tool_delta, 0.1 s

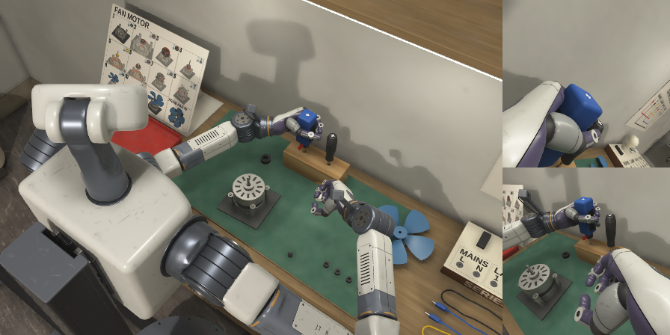R 131 1103 718, -68 71 20, 28 0 96, 4, tips 17 33 106, 18 61 108, 6 43 74, -10 40 66, -22 39 59. L 166 1084 936, 77 7 -63, -63 21 -75, 0, tips 18 -32 125, 18 -49 117, 4 -35 111, -10 -40 113, -27 -53 108. Base. Camera 2085, -2 80 60, 100 2 0

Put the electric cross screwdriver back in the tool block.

R500500500500500500501t500500500i500500500m500500500r500500499l500500499 L495501500500499500500t498478494i501510496m499508493r501506496l504507497 B500500500
